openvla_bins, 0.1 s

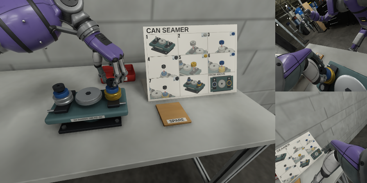R 394 -17 220, -64 14 75, 66 -41 63, 96, tips 15 -12 123, 21 106 124, 4 106 125, -13 107 122. L -85 -35 394, 0 81 59, -93 -21 29, 24, tips 16 -26 124, 24 -65 125, 6 -66 125, -11 -43 56. Base. Camera 343, 0 -81 -59

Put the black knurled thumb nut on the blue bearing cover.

128 128 128 128 128 128 255 128 128 128 128 128 128 128 128 128 128 128 128 128 128 128 129 116 118 25 129 130 129 129 128 129 128 127 128 128 128 128 128 128 128
